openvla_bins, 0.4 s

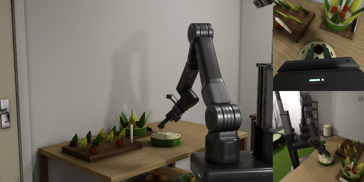R 135 189 1964, -68 67 30, 30 -13 95, 28. Base. Camera 533, -1 -99 -13

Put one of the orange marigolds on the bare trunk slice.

128 134 129 128 128 128 62 128 128 128
